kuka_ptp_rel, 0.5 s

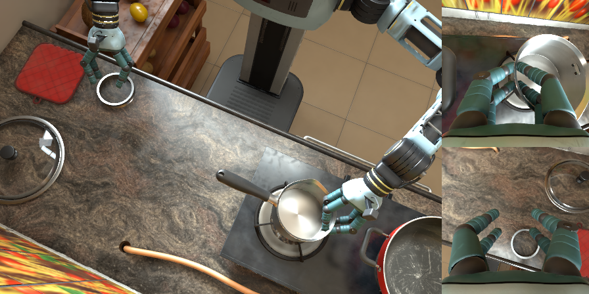R joints 40 80 -26 124 76 -70 114, 505 -299 196, 60 18 -78, 28 -96 0, 49, tips 18 -33 131, 19 33 131, -19 33 131, -19 -33 131. L joints 90 73 -82 95 91 -51 108, 619 341 198, 67 -28 -69, -16 -96 24, 0, tips 18 8 131, 19 -4 130, -19 -7 130, -19 7 131. Torso joints 642. Camera 832 128 1041, -31 -10 -94, -41 91 4

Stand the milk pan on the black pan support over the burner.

R: GRIP(50.3)
L: PTP_REL {A1 -0.22, A2 0.03, A3 0.12, A4 -0.22, A5 0.49, A6 0.42, A7 -0.39}
